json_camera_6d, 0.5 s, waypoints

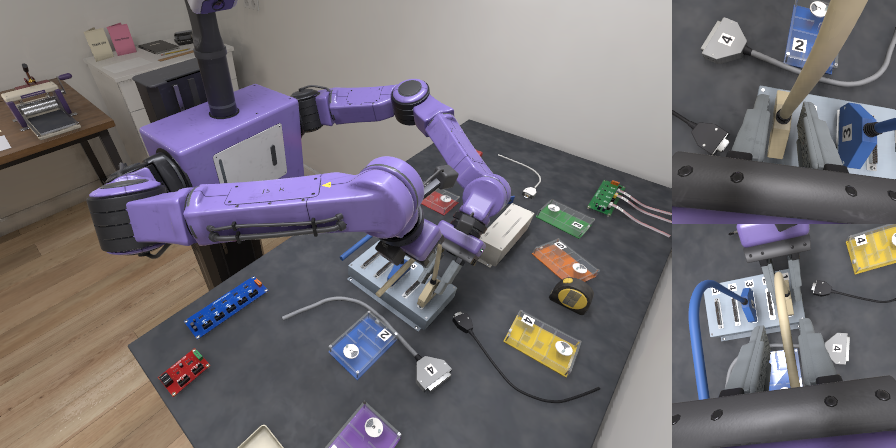R 134 46 598, 38 37 85, 71 46 -52, 30. L 198 122 748, -50 86 9, -72 -47 52, 30. Base. Camera 681, -1 -74 -67
{"right": {"position": [0.134, 0.046, 0.598], "rotation": [0.587, -0.805, 0.086, 0.714, 0.465, -0.524], "gripper": 0.030}, "left": {"position": [0.198, 0.122, 0.748], "rotation": [-0.485, -0.195, -0.853, -0.716, -0.471, 0.515], "gripper": 0.030}, "base": [0.000, 0.000, 0.000]}

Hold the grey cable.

{"right": {"position": [0.126, 0.037, 0.580], "rotation": [0.590, -0.803, 0.084, 0.711, 0.467, -0.525], "gripper": 0.030}, "left": {"position": [0.204, 0.111, 0.745], "rotation": [-0.490, -0.188, -0.851, -0.716, -0.470, 0.516], "gripper": 0.030}, "base": [0.000, 0.000, 0.000]}
